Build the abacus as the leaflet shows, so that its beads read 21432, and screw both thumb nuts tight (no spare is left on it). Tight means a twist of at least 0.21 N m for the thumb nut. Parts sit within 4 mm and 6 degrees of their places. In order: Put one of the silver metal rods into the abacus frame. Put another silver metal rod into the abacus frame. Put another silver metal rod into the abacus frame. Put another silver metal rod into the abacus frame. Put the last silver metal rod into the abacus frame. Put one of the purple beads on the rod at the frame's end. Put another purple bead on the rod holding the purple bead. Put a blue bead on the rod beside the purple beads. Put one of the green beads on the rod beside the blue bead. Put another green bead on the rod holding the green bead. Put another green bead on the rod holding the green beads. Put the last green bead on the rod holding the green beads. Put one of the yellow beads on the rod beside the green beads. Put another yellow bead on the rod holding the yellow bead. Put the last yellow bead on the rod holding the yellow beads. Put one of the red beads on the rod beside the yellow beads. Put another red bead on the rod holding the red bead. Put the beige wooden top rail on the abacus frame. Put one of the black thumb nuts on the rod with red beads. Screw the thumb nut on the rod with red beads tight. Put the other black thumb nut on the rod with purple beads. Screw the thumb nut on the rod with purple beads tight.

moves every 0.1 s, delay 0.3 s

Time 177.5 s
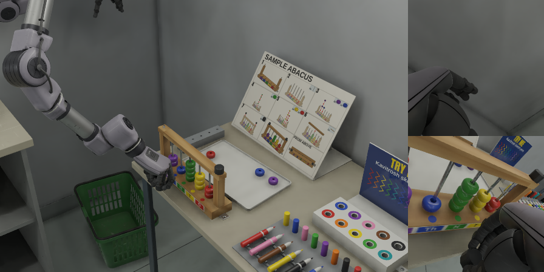C533 R466750567500600500599500485020t515530624i522566625m505564625r488543556l472539551e389644550 L401692778500600500419500441096t515512623i526395624m505394625r484394622l460398603e318663717

hold
R500487501
R500473504500499500500
R501464510500496500500
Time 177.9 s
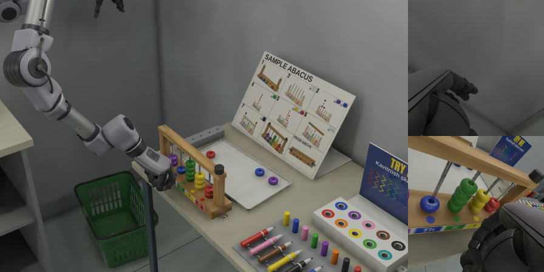C533 R466750567500600500599500485020t515530624i522566625m505564625r488543556l472539551e389644550 L401692778500600500419500441096t515512623i526395624m505394625r484394622l460398603e319663717

R502464518500492500500t501516495i499493498m500492497l500501500
R503466527500486500500t501517495m500491497
R502469532500482500500
R502469536500481500500
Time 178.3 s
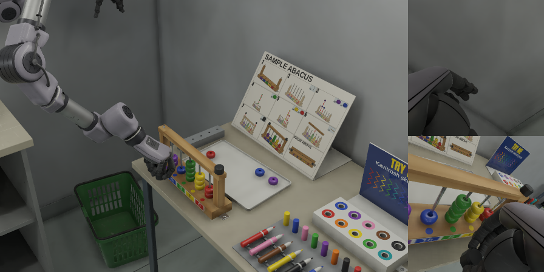C533 R466736571500600500600500491020t515530624i522566625m505564625r488543556l472540551e388635543 L401692778500600500419500441096t515512623i526395624m505394625r484394622l460398603e318663717

R503469538500481500500
R504472537501480500500
R503478534501481500500
R503482538500482500500
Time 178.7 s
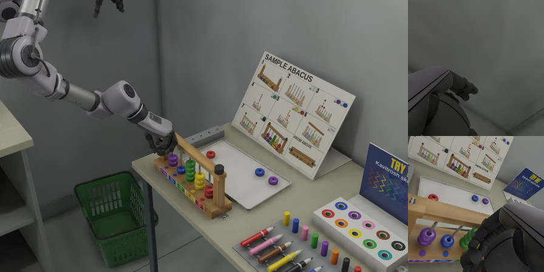C533 R467725583500600500599500514020t514530624i522566625m505564626r488543556l472540551e389631540 L401692778500600500419500441096t515512623i526395624m505394625r484394622l460398603e318663717

R503485543500483500500
R503491540500486500500
R502496529500489500500
R501499516500493500500
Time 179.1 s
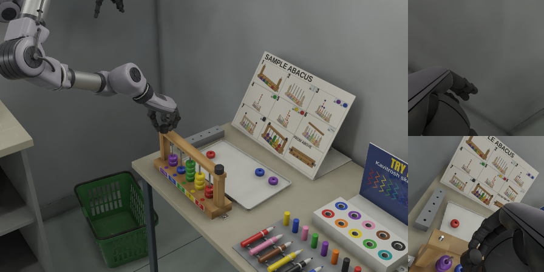C533 R468716599500600500592500539020t514530624i522566625m505564626r488543556l472540551e390632540 L401692778500600500419500441096t515512623i526395624m505394625r484394622l460398603e319663717

hold
hold
hold
R496505501
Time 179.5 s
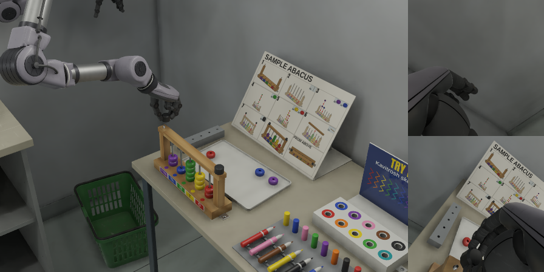C533 R469714609500600500586500552020t514530624i522566625m505564626r488543556l472540551e388641548 L401692778500600500419500441096t515512623i526395624m505394625r484394622l460398603e319663717

R493510502
R493511502
R497509500
R500506499
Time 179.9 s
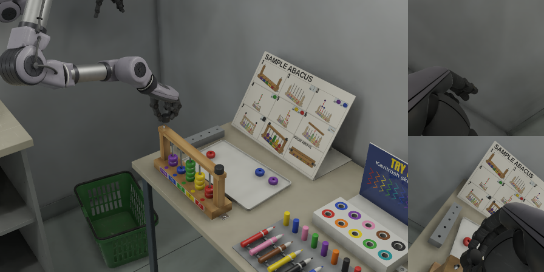C533 R467716610500600500586500552020t514530624i522566625m505564626r488543556l472540551e386642550 L401692778500600500419500441096t515512623i526395624m505394625r484394622l460398603e318663717

R500505500t503516495m500491496
R500506500
R500507500500504500500
R500504500500523500500
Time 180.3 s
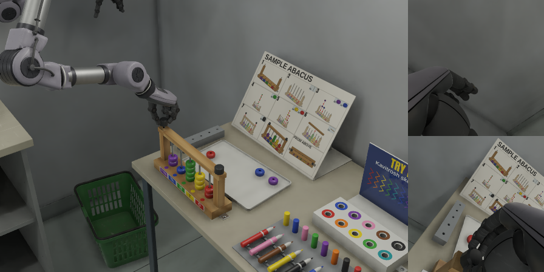C533 R467719610500600500586500552020t514530624i522566625m505564626r488543556l472540551e384643552 L401692778500600500419500441096t515512623i526395624m505394625r484394622l460398603e318663717

R499502501500544500500
R499501502500555500500
R500500501500558500500
R500500501499558500500
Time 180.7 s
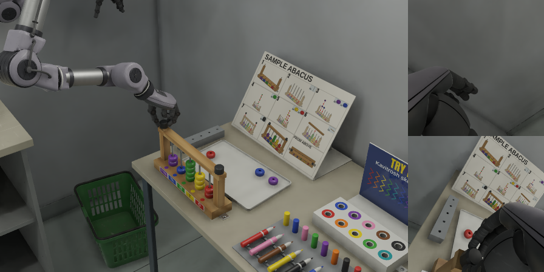C533 R467721610500600500595500532020t516530624i522566625m505564625r488543556l472540551e381647557 L401692778500600500419500441096t515512623i526395624m505394625r484394622l460398603e318663717

R500500501499559500500
R501500501499557500500
R501500501499559500500
R501500501499558501500
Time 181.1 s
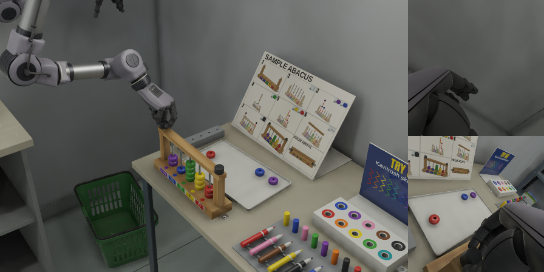C533 R467721610500600501588501452020t515530624i522566625m505564625r488543556l472540551e373657581 L401692778500600500419500441096t515512623i526395624m505394625r484394622l460398603e318663717

R501500501499555501500
R501500500499535501500
R500500500
R500500500500502501500
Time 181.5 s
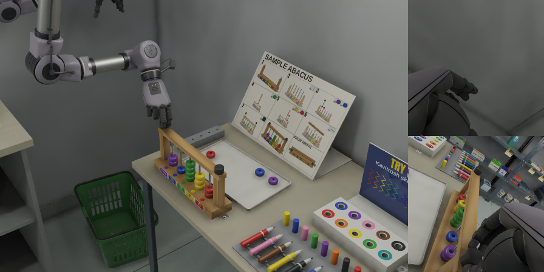C533 R467721610501600501524500403020t515530624i522566625m505564625r488543556l472540551e384665599 L401692778500600500419500441096t515512623i526395624m505394625r484394622l460398603e318663717

hold
Rt501512497i500494499m500493498
Rt500504499i500498499m500498499
Rt500499500i500501500m500501500
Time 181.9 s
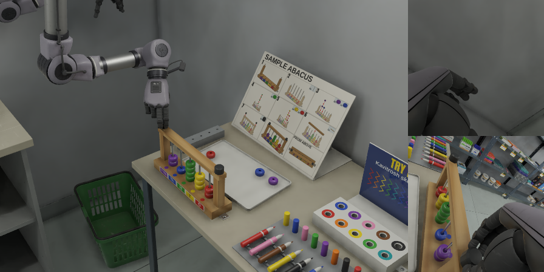C533 R467721610500600500504500400020t515530624i522566625m505564625r488543556l472540551e392667602 L401692778500600500419500441096t515512623i526395624m505394625r484394622l460398603e318663717

hold
Rt500499500i500501500
Ri500501500m500501500
Rt500497500i500503500m500503500
Rt500492500i501507500m500508500r500499503l500499502
Rt500492500i501508500m500508500r500498506l500499504
Rt500494500i500505500r500498507l500499504
Ri500501500m500502500r500499505l500499505
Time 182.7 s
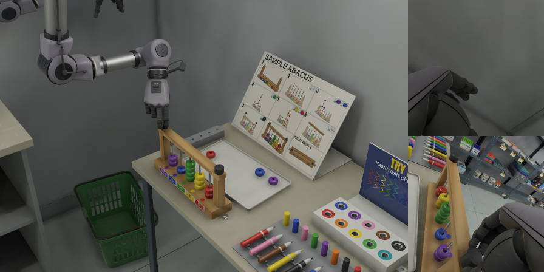C533 R467721610500600500504500400027t515526624i523570625m505568625r488543556l472540551e392667602 L401692778500600500419500441096t515512623i526395624m505394625r484394622l460398603e318663717

Ri500499500r500499504
R501500498l500499503
R509499490l500499502
R516498480
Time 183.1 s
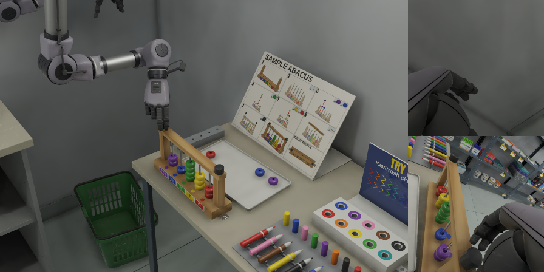C533 R467721610500600500504500400041t515519624i523575625m505575625r489540564l473538558e392667602 L401692778500600500419500441096t515512623i526395624m505394625r484394622l460398603e318663717

R511498475
R499499476
R486501482
R477501489t496506499
